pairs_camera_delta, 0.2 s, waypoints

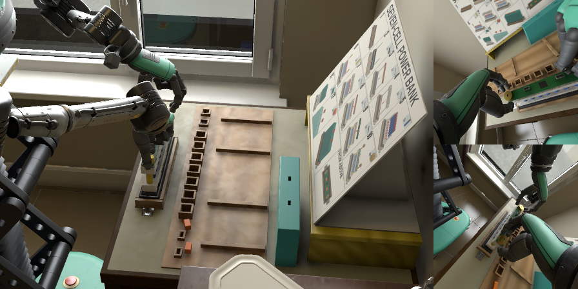R -138 22 1261, 0 78 62, -8 -62 78, 32, tips 15 23 124, 24 70 125, 6 71 125, -10 40 66, -21 40 59. L -121 -85 1400, 2 79 61, -100 7 -6, 32, tips 15 -23 124, 24 -70 125, 7 -70 125, -10 -40 66, -21 -39 60. Base. Camera 1714, 0 -79 -61

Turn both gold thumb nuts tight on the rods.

R: position x=+0 y=+0 z=+1 rotation rx=+0.1 ry=-14.2 rz=-11.0 grip=+1 thumb thumb_x=+0 thumb_y=+0 thumb_z=+0 index index_x=+1 index_y=+0 index_z=+0 middle middle_x=+0 middle_y=+0 middle_z=+0 ring ring_x=+0 ring_y=+1 ring_z=-1 little little_x=+0 little_y=+0 little_z=-1 | L: position x=+1 y=+1 z=-1 rotation rx=+0.1 ry=-14.4 rz=-9.9 thumb thumb_x=+0 thumb_y=+0 thumb_z=+0 index index_x=+0 index_y=+0 index_z=+0 middle middle_x=+0 middle_y=+0 middle_z=+0 ring ring_x=+0 ring_y=+0 ring_z=+0 little little_x=+0 little_y=+0 little_z=+0
